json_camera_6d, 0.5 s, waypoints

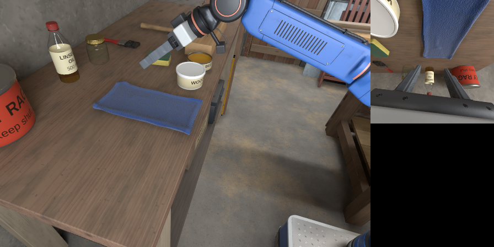R -102 -193 669, -76 34 55, -32 54 -78, 70. Camera 1371, 5 -73 -68
{"arm": {"position": [-0.102, -0.193, 0.669], "rotation": [0.563, 0.767, 0.307, -0.318, 0.545, -0.776], "gripper": 0.070}}

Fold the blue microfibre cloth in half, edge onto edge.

{"arm": {"position": [-0.103, -0.192, 0.669], "rotation": [0.564, 0.766, 0.307, -0.320, 0.546, -0.775], "gripper": 0.070}}
